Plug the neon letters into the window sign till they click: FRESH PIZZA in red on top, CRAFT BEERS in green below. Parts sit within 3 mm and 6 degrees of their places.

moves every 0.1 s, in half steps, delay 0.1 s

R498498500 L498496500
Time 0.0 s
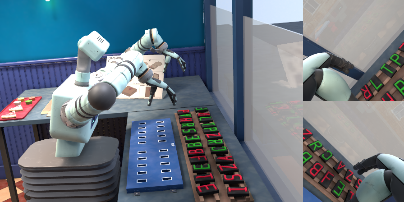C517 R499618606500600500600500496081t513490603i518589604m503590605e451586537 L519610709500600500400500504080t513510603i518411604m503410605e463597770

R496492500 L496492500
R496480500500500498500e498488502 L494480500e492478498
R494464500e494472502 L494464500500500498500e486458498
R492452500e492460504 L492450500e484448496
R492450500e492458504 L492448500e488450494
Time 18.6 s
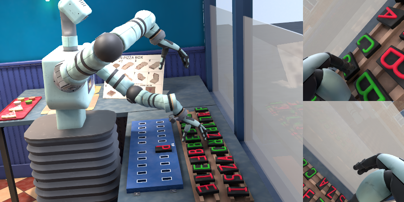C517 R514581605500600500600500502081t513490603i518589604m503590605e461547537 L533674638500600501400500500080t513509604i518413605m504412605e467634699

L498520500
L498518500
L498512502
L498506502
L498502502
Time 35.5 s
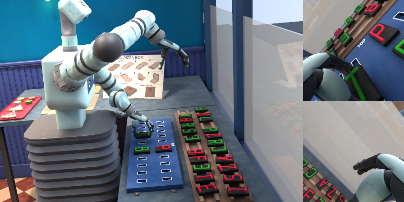C517 R513581605500600500600500502081t513490603i518589604m503590605e461547537 L474673662500600500400500498067t513499605i517419606m503418605e444646734

L496500500
hold
hold
L496508500
L494518502500502500500
L494518502
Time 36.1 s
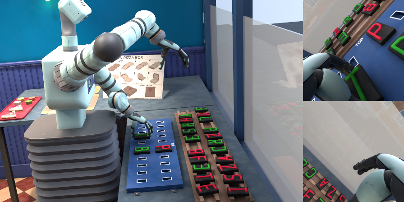C517 R514581605500600500600500502081t513490603i518589604m503590605e461547537 L473674662500600500400500498067t513499605i517419606m503418605e443646734

L496514502
L498512502
L500512500
L498512500
L498510502
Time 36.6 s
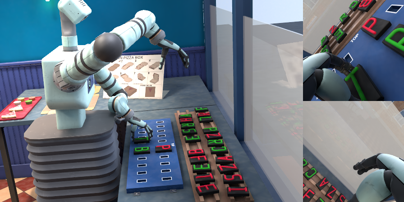C517 R514581605500600500600500502081t513490603i518589604m503590605e461547537 L473679662500600500400500499067t513499605i517419606m503418605e443645735

L498512502e508496502
L498516502e510496502
L498518502e506498502
L498518502e502498500
L498518502e500498500
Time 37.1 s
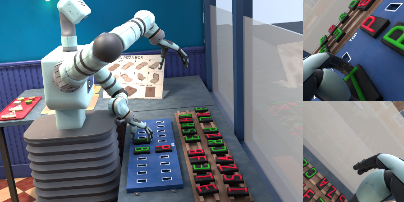C517 R513581605500600500600500502081t513490603i518589604m503590605e461547537 L473681662501600500400501499067t513499605i517419606m503419605e444645736

Le500498500
hold
hold
L498508502t501477499i500514501m500507500
L498500502500500500500t500499500i500500501m500500501
L498496500t500501500i500499500m500499500
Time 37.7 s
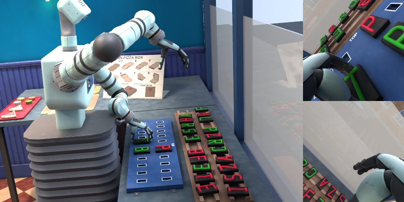C517 R513582605500600500600500502081t513490603i518589604m503590605e461547537 L473681662501600500400501499068t513499605i517419606m503419605e444645736

L498492500t500501500i500499500m500499500
L498484500t500501501i500499500m500498500
L500474502t500502501i500498500m500497500
L510466510500502500500t500506499i500496499m500495500e510492506
L528462520e524480518
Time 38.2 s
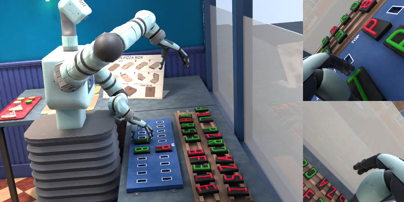C517 R514581605500600500600500502081t513490603i518589604m503590605e461547537 L473678662501600500400501499075t513504605i517416606m503416605e443646735

L559468539500502500500e539456541
L587478558500504500500e549432561
L601488566500504500500e545422567
L603494568500504500500m501500500e533424561
L603496568500506500500
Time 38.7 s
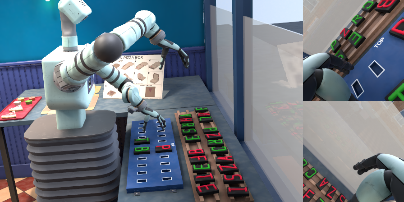C517 R514581605500600500600500502081t513490603i518589604m503590605e461547537 L491671673500600500400500502080t512509604i517413605m503412605e453632747

L603496568500506500500
L603498568500504500500
L601502568500504500500
L591504560500504498500
L573508549500504498500e516476500
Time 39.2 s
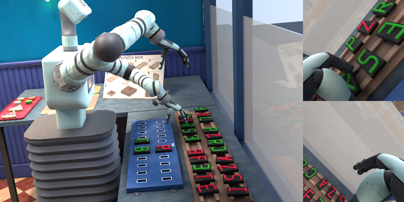C517 R513581606500600500600500502081t513490603i518589604m503590605e461547537 L520672692499600500400499507080t513509604i517413605m504412605e458617757

L547508533
L524506516
hold
hold
hold
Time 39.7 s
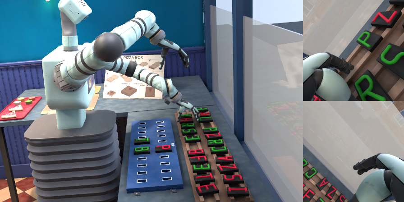C517 R514581606500600500600500502081t513490603i518589604m503590605e461547537 L532674700500600500400500509080t513509604i517413605m504412605e460613757

L498498500
L498500500
L498510500
L496520500498500500500
L496522500
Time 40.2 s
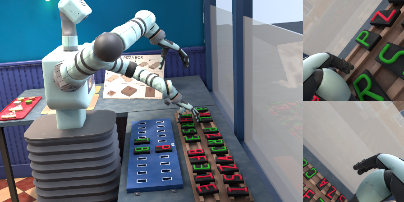C517 R514581606500600500600500502081t513490603i518589604m503590605e461547537 L532676700500600500400500509080t513509604i517413605m504412605e460614756

L496518498
L498512498
L498508500
hold
hold
